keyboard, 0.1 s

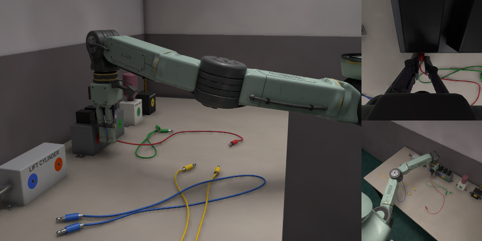R -195 326 995, 1 100 -1, 27 0 96, 11. Base. Camera 380, 0 28 96, 100 0 0

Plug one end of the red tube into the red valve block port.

> a2 w1 x11
